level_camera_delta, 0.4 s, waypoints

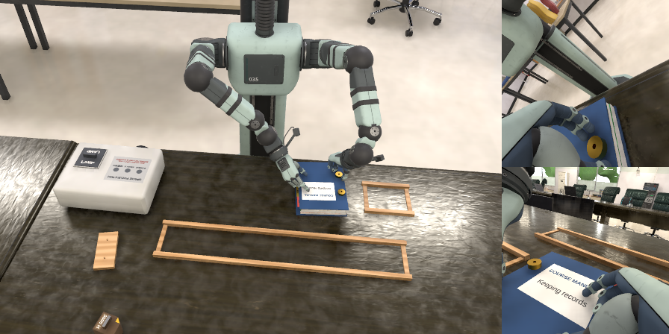R 182 1126 1060, 66 76 1, 5 -2 -100, 38, tips 17 5 105, 14 75 106, 5 37 61, -8 34 54. L 298 1121 1092, 0 100 0, 45 0 -90, 35, tips 13 -15 104, 20 -63 105, 5 -63 105, -8 -34 55. Base. Camera 1170, 0 71 71, 100 0 0

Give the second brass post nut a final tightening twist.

R500508503501500501501t495499500i499499500m500500499r500500500 L500479493500474500506t500503500i500497500m500496500r500500500 B500500499
